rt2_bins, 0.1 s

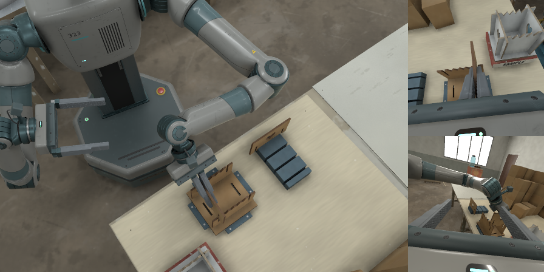R 429 -73 342, 23 96 -15, 97 -22 8, 128. L 701 127 165, 66 13 -74, 19 -98 0, 6. Base. Camera 952 -2 1298, -36 16 -92, 40 92 0

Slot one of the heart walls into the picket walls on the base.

0 128 128 128 128 128 128 0 128 128 120 128 128 128 255 128 128 128
